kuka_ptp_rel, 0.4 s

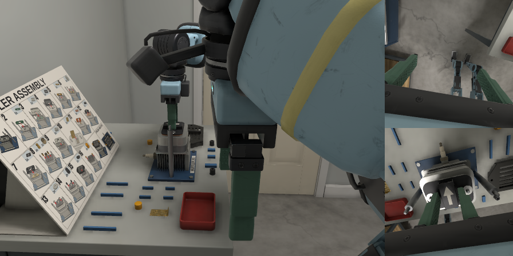R joints 117 48 -82 101 92 -98 56, 512 -252 138, 1 0 -100, -4 -100 0, 33. L joints 130 57 -71 113 -69 115 -118, 411 287 282, 0 0 -100, 0 -100 0, 110. Torso joints 417. Base. Camera 452 575 471, 1 -92 -39, -100 -1 0

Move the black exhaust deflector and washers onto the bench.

R: PTP_REL {A1 0.16, A2 -0.03, A3 0.11, A4 -0.09, A5 0.13, A6 -0.20, A7 -0.02}
R: GRIP(0.0)
